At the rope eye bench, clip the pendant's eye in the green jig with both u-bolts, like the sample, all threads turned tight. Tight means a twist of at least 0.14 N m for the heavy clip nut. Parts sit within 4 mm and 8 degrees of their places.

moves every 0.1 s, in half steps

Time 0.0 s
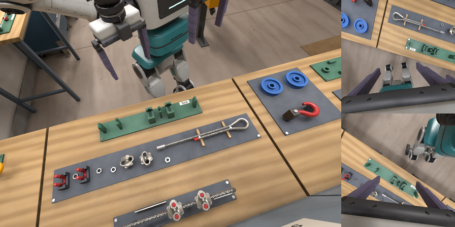C561 R462600352500600500575500566128e390546370 L528590382500600500425500434128e569536443

hold
B500500498
B501500492
B501500484
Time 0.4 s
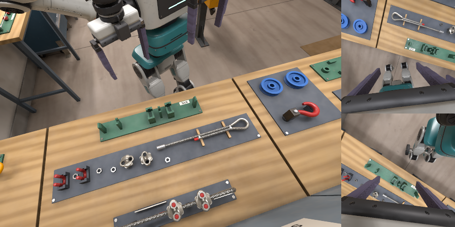C561 R461599352500600500576500566128e390546370 L528590381500600500425500434128e569536442

B502500477
B503500470
L498500499 B503500462
R498500499 B503500455
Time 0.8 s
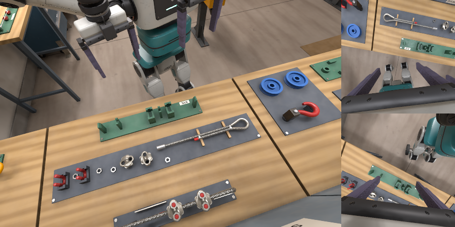C561 R450600354500600500582500557128e382546378 L519590375500600500418500443128e567536433

R497500500 B504500449
R499500502 B505500443
B505499438
B505499434
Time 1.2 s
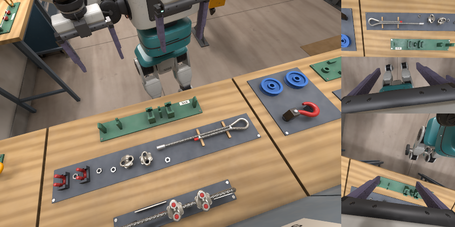C561 R435600359500600500590500543128e370547395 L507590369500600500410500457128e562536417

R497500500 B506500430
B506500426
L500500500 B506500423
B506499421
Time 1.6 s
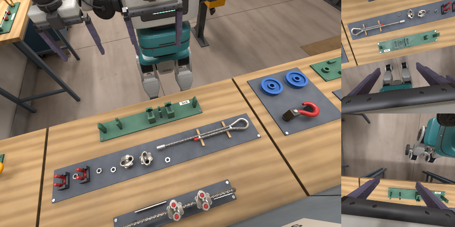C561 R414600369500600500598500522128e360547419 L486590363500600500402500478128e552536397

B507499419
B507499419
B506500419
B506500420
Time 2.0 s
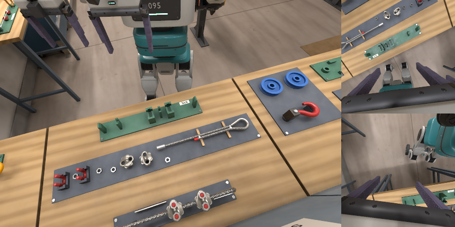C561 R393600389500600500600500493128e355547448 L460590362500600500400500507128e535536379

B506500422
B506499425
B506499428
B506500431
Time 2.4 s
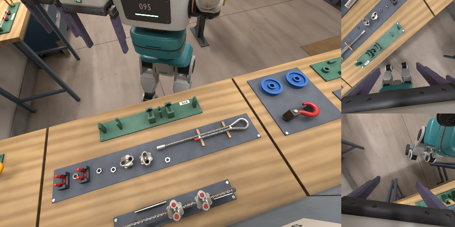C561 R381600406500600500596500473128e357547476 L441590367500600500404500527128e515536366

B505500435
B505500440
B504500446
B504500452
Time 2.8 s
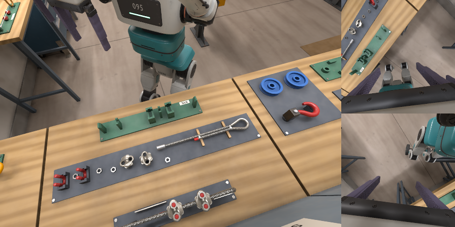C561 R373600426500600500589500454128e363547497 L424590375500600500411500546128e498536359

B503500459
R501500498 L501500498 B503500466
B502500473
B502500480
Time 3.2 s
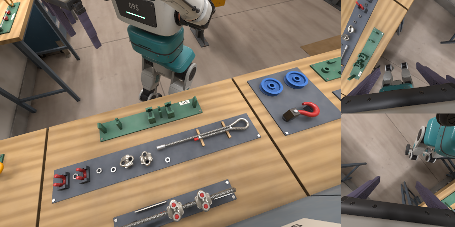C561 R371600435500600500584500446128e369546508 L417590379500600500416500554128e488536357

B501500488
R500500497 L501500498
B501500504
B502500513
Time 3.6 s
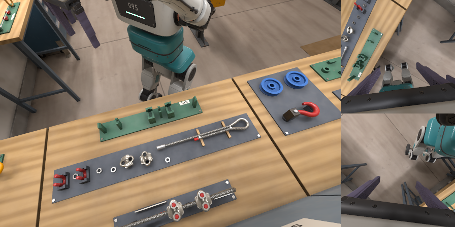C561 R371600436500600500583500444128e370546510 L416590380500600500417500555128e486536356

R500500500 B503500523
R500500500 B504500533
R501500498 B506500541
L501500498 B507500548
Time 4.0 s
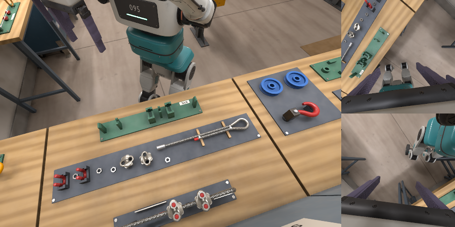C561 R372599422500600500589500454128e363546497 L423590371500600500411500546128e494536355

B508500555
B508500562
R501500498 B509501568
B510501572
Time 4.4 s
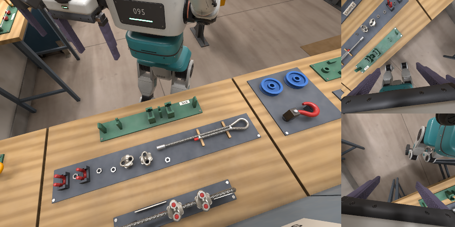C561 R377600397500600500596500473128e354546471 L438590357500600500404500527128e509536356

L501500498 B510501575
B510501578
B511501579
B511501579
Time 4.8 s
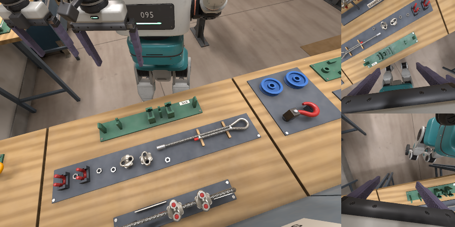C561 R390600369500600500600500497128e350546435 L459590345500600500400500503128e528536361

B511500577
R500500500 B510500575
B510501572
B509501568
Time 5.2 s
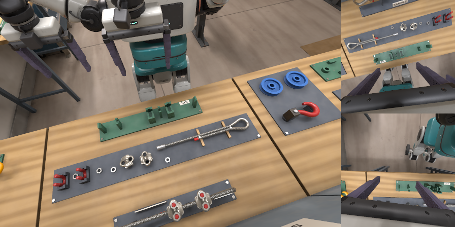C561 R409600346500600500598500520128e354546401 L480590339500600500402500480128e545536371

B508501562
B507500556
B507500549
B506500541
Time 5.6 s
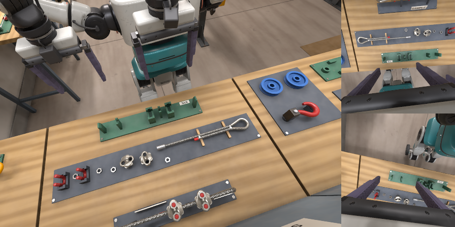C561 R425600333500600500593500536128e363546376 L497590337500600500407500464128e556536380

R499500502 B505500532
L499500502 B503500523
B502500514
R497500500 L497500500
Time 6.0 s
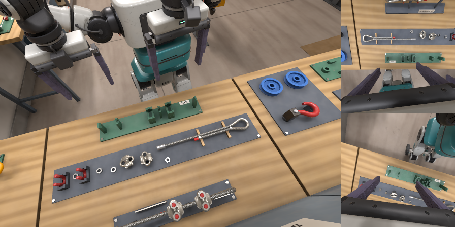C561 R431600329500600500591500542128e367546366 L503590338500600500409500458128e560536385

hold
hold
hold
hold
hold
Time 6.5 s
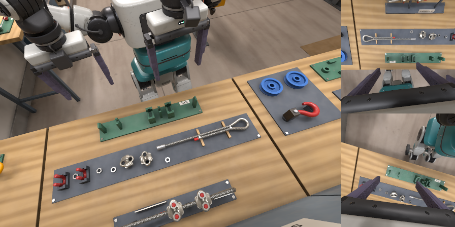C561 R431600329500600500591500542128e367546366 L503590338500600500409500458128e559536385

R498500499500504500500
R495500493500510497500
R490500487500518494500
R487500481498528493500
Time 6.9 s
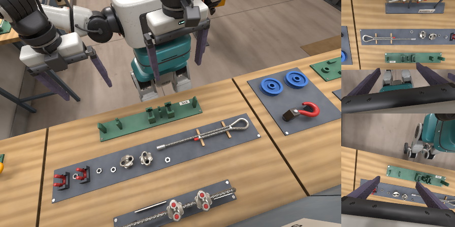C561 R429600327503600500595497532128e366548366 L503590338500600500409500458128e559536385

R482502474499540492500
R479504469501548490500
R475508465502554489500
R471512460503562487500
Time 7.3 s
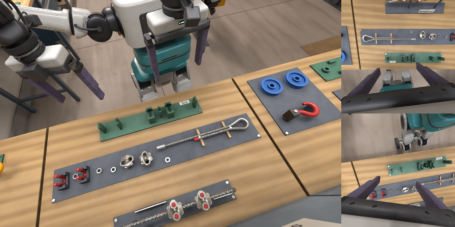C561 R424601319511599498599489493128e362554367 L503590338500600500409500458128e560536385

R468516457506568487500
R467520456509572487500e484542500
R468528454510576485500e484554494
R470536453515578486500e487554491
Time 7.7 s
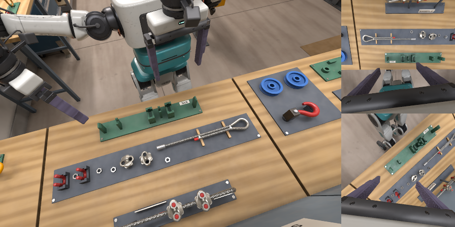C561 R417606309521598496577481440128e359564367 L502590338500600500409500458128e560536385

R472542452519580487500e493550483
R476548451520580489500e497552479
R481552452522580493500e501550474
R487556454525580495500e506546468
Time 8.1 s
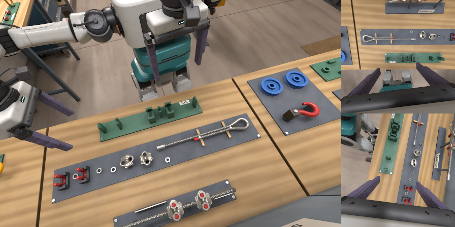C561 R412616300527596497533488406128e358576363 L502590338500600500409500458128e560536385

R494558455525578498500e510540464
R497556455524574502500e514536462
R501552456523570504500e518530460
R502550457520568507500e521526460
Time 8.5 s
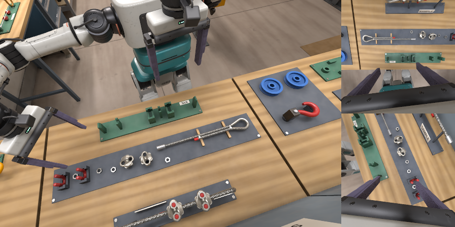C561 R412628290527596501476507403128e361584354 L502590338500600500409500458128e559536385

R503546460519566511500e523512461 Le500496500
R501538462517562514500e524504463
R500532457514564517500e527500460 Le499498502
R497528463510556516500e524496466 Le497500503
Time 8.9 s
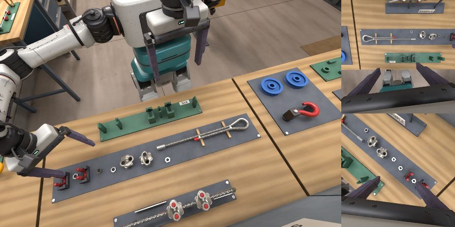C561 R412638280517599503430514430128e367586345 L503590337500600500409500458128e560535385

R493518468504550517500e519496472
R494512471501544517500e521492476 Le499500502
R494510474501538514500e520490480
R491504477500532513500e516490482 Le501506496
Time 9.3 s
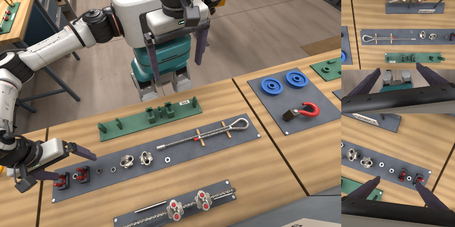C561 R410640274506600501410506457128e372584339 L503590337500600500409500458128e559535385

R492502482498526511500e512490489
R495500485498520509500e511490491
R495500490499512504500
R497500495499506502500
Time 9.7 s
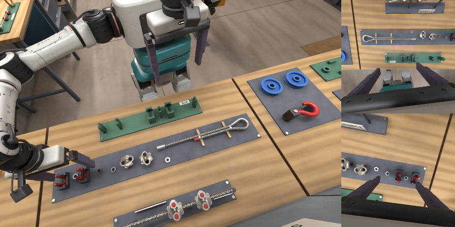C561 R409640271501600500405501469128e374582337 L503590338500600500409500458128e559536385

hold
hold
R500506500502500501460
R498512499502502501460
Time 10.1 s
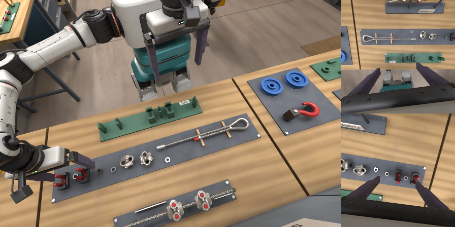C561 R409641271500600500404500470128e374583337 L503590338500600500409500458128e559536385

R498516499500504500460
R498516499
R498516499500502500460
R498518499500502500460
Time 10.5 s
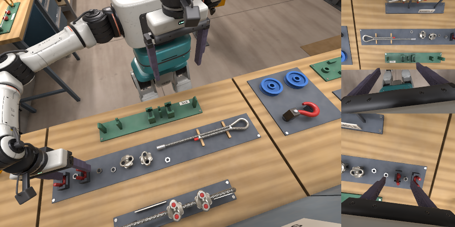C561 R408645270500600500404500473088e374583337 L502590338500600500409500458128e559536385

R498526499500502500460
R498534499500502500460
R500532500500500500460
R500524500500500500472
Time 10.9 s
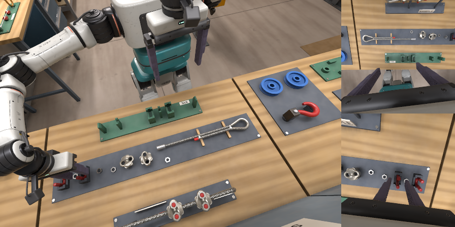C561 R408651270500600501404500473048e374585337 L502590338500600500409500458128e559536385

R500514500
hold
hold
R500500500500500500460
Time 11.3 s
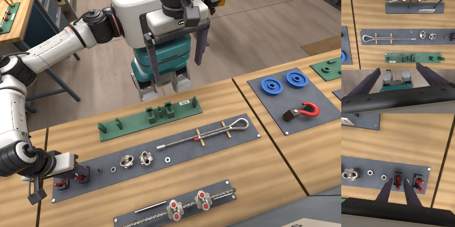C561 R408653270500600501404500474030e374585337 L503590338500600500409500458128e559536385

hold
hold
hold
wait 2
R498466499 L505500504500498500500
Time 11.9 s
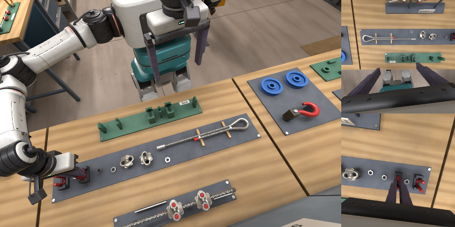C561 R409653270500600501404500473009e374585337 L503590338500600500409500458128e559536385

R502432501499500502500 L513500509500494500500
R512404510 L527500518500490500500
R529396525 L540500524500486500500
R560430549 L552500529500482500500
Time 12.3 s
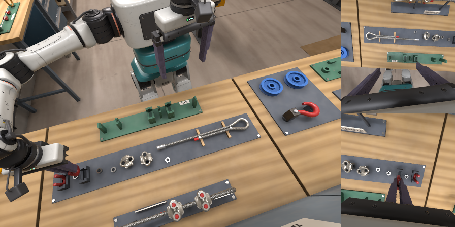C561 R411634273500600500404500474009e375582336 L508590341500600500412500452128e566535388

R589474574 L561500537500478500500
R601496585 L570500542500476500500e563494549
R603500589501498498500 L577500545503472500500e564496558
R606500589e520490483 L582498549503470500500e566502562
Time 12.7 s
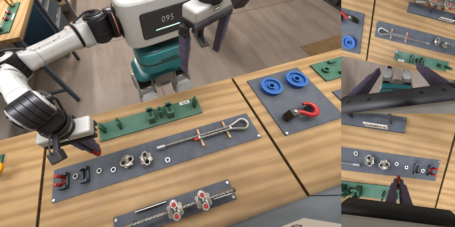C561 R432630290499600499404499473009e376581336 L523590350500600500423499436128e580534399

R606502589e531486474 L586500553501468498500e568506569
R606502589 L591500554500468500500e565510575
R606502589504498498500 L594500557500466500500e561518579
R604500587 L594500557501466498500e556524580
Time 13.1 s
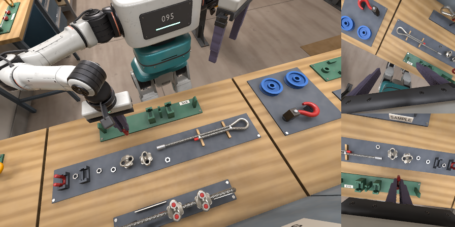C561 R455630309499600500404499472009e385578328 L543590362499600499442499419128e595537416

R604500587 L592500556501466498500e548528579
R604500587 L592498556501468498500e541530578
R600500583 L591500554503468500500e537534574
R588500576 L584500549503470500500e530536566
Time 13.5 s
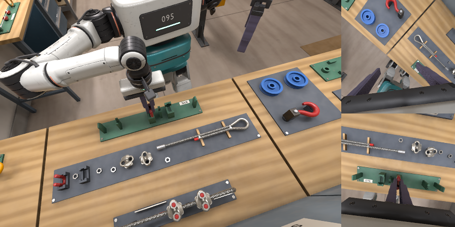C561 R478630328499600500404499472009e405574318 L564590374499600500465499406128e605545433

R577502564501498498500 L579500547501472498500e524536561
R559506548 L570500542500474497500e518534553
R541510535 L562500538501476498500e512530544
R521516518 L552498532501480498500
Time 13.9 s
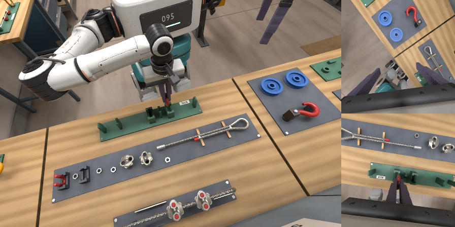C561 R492632339499600500404499471009e421572315 L580590383499600500484500401128e610553446

R506518505 L543498524501486498500
R500516500 L530500518501490498500
R498514499 L518500510501494498500
L507500504500496500500
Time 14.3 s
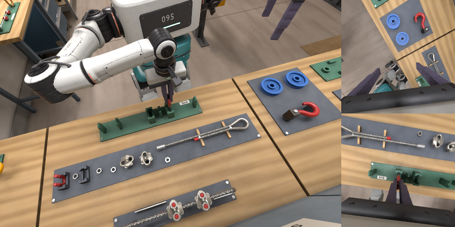C561 R492635340500600501404500471009e422574315 L587590387500600500493500400128e611557450

hold
hold
R501518498 L500500500
R500534497
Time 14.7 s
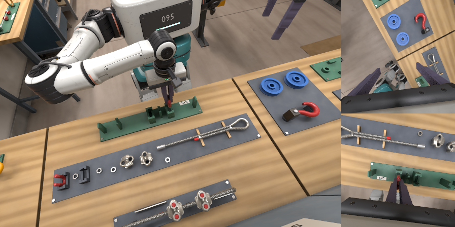C561 R492637340500600501404500471009e422575315 L587590388500600500494500400128e611557450

R498538499498500499500
R500532500
R502526501
R499522502
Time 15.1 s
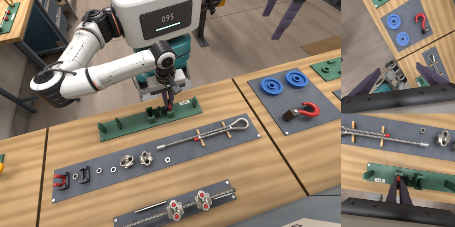C561 R492645340500600500404500471009e422579314 L587590388500600500494500400128e611557450

R499512502
R500504500500500500523
hold
hold
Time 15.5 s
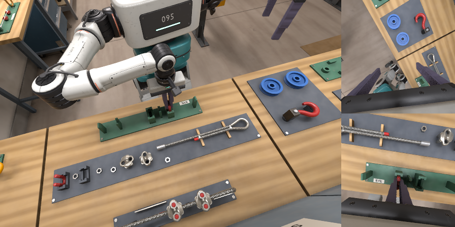C561 R492647340500600500404500471014e421580314 L587590388500600500494500400128e611557450

hold
hold
hold
hold
hold
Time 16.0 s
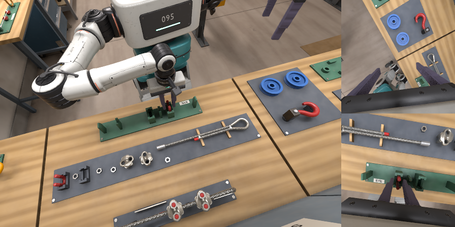C561 R492646340500600500404500471032e422580314 L587590388500600500494500400128e611557450

R500470500
R494440495
R463440473
R429458447500502500508
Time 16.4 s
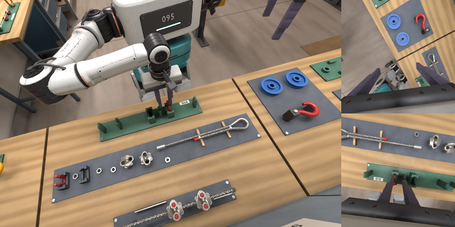C561 R487636335500600500404500471032e417576315 L588590388499600500494500400128e611557450

R407478433
R398494425e388508538
R396502424e394510546
R395502423
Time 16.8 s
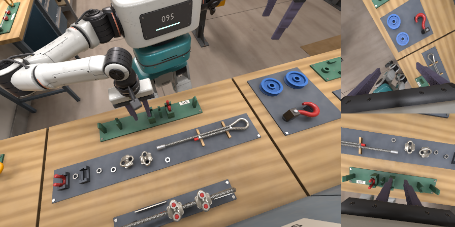C561 R467634321501600500404501472040e392577323 L587590388499600500494500400128e611557450

R395502423
R395500423
R396500424
R396502424
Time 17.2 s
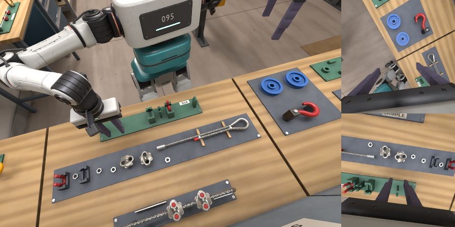C561 R444634304501600500404501472040e376581335 L587590388499600500494500400128e611557450

R396502421
R396500421
R398500423
R398502423
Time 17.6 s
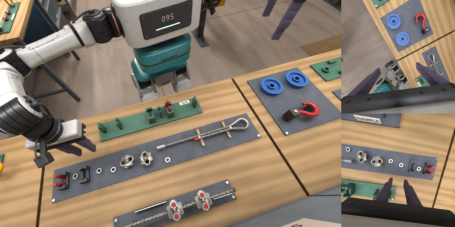C561 R417634285501600501404501472040e370583341 L587590388500600500494500400128e611557450

R399500424e502494501
R404500425
R416500433497498503500
R429502444
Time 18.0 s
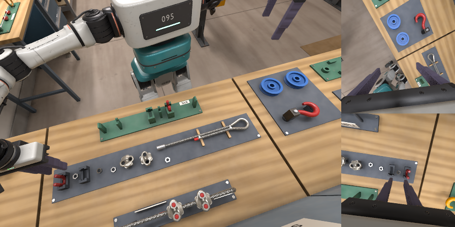C561 R396635271501600501404501471040e371582340 L587590388500600500494500400128e611557450

R448506456
R464512469
R483516483
R495518493
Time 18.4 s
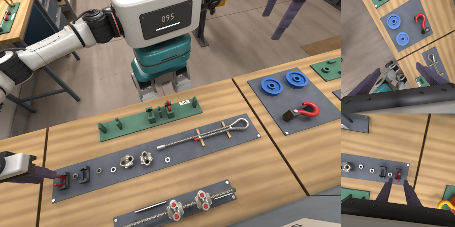C561 R389638265500600500404500471040e373582338 L587590388500600500494500400128e611557450

R503516497
R501512498
hold
hold
hold
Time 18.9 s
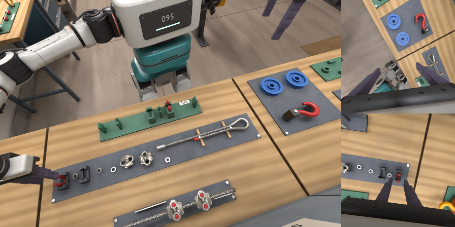C561 R389640265500600500404500471040e373583338 L587590388500600500494500400128e611557450

R501522498
R501542496
R500548497
R501544498
